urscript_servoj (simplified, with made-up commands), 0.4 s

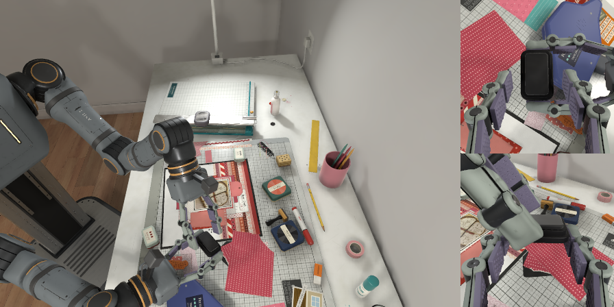R joints 48 -13 58 60 -71 112, 689 105 132, 29 93 -24, 95 -30 0, 57. L joints 50 -2 86 19 -103 -1, 678 120 163, 49 -36 -80, -28 -93 25, 54. Torso joints 493. Camera 891 -70 743, -37 54 -75, 85 53 -4
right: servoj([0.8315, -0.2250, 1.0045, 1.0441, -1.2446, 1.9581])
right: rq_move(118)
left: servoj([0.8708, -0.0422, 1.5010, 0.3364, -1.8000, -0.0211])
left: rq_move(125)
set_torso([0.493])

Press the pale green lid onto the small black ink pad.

right: rq_move(142)
left: servoj([0.9224, 0.1084, 1.4596, 0.4908, -1.8378, -0.1048])
